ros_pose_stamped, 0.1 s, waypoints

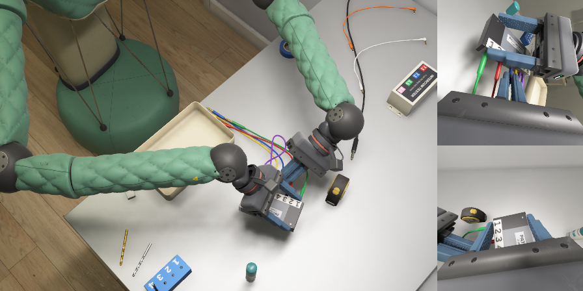R 1027 -260 108, 74 19 -64, 26 -97 1, 70. L 965 -208 103, -23 -80 -55, -77 -20 61, 7. Camera 1190 -681 1289, -30 34 -89, 78 63 -3
right_pose: {position: {x: 1.0275, y: -0.2603, z: 0.1081}, orientation: {x: -0.898, y: -0.119, z: -0.419, w: 0.053}}
right_gripper: {position: 0.0696}
left_pose: {position: {x: 0.9651, y: -0.2075, z: 0.1028}, orientation: {x: 0.768, y: -0.433, z: 0.110, w: 0.460}}
left_gripper: {position: 0.0066}

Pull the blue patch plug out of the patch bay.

right_pose: {position: {x: 1.0264, y: -0.2608, z: 0.1089}, orientation: {x: -0.899, y: -0.118, z: -0.418, w: 0.053}}
right_gripper: {position: 0.0596}
left_pose: {position: {x: 0.9653, y: -0.2080, z: 0.1031}, orientation: {x: 0.768, y: -0.433, z: 0.111, w: 0.459}}
left_gripper: {position: 0.0000}
